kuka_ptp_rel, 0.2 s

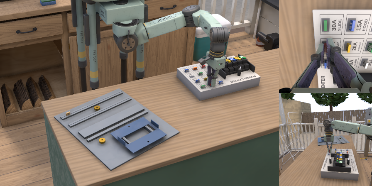R joints -82 106 78 97 73 99 73, 655 262 934, 0 0 -100, -100 0 0, 4. Torso joints 588. Base. Camera 2031 -745 2005, -75 34 -56, 41 91 2

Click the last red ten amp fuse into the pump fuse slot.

PTP_REL {A1 0.07, A2 -0.01, A3 0.07, A4 -0.04, A5 0.04, A6 0.02, A7 0.00}
GRIP(19.5)
